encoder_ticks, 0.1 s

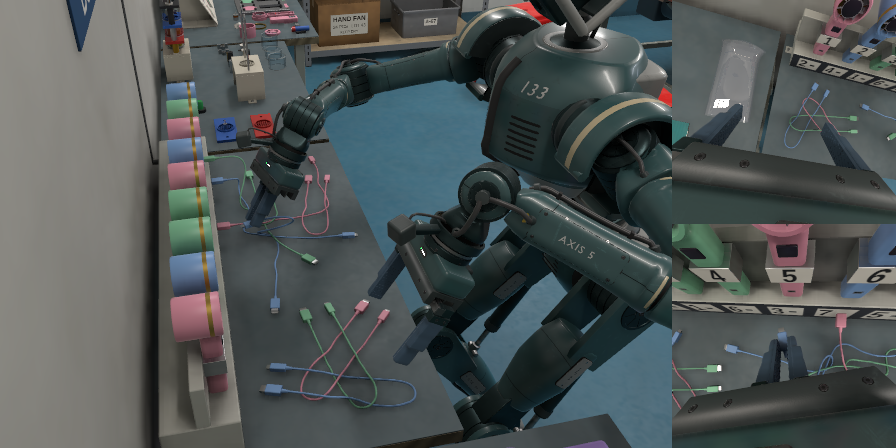R joints 67 31 -69 99 49 -80 47, 563 -87 108, 50 15 -85, 28 -96 0, 11. L joints 53 82 -36 127 76 -83 42, 432 348 220, 52 -1 -85, 0 -100 1, 110. Torso joints 316. Base. Camera 627 926 791, -17 -80 -57, -98 22 -1
2811,2397,1269,3177,2606,1139,2578,11,2648,2982,1639,3495,2912,1107,2525,110,316,0,0,2048

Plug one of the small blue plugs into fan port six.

2791,2454,1289,3193,2589,1117,2636,0,2648,2982,1639,3495,2911,1107,2526,110,315,0,0,2048
